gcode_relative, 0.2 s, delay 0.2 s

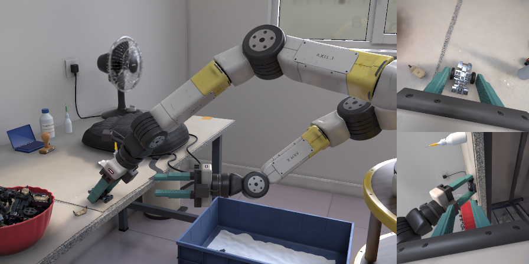R 543 592 53, 37 93 0, 0 0 -100, 36. L 624 742 19, 44 46 -77, 72 -69 0, 60. Camera -427 851 507, 89 -34 -29, -36 -93 0

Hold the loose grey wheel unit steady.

T2 G91 G1 X-6.9 Y-6.8 Z-1.8 A-1.1 B1.0 C0.0 S59.5
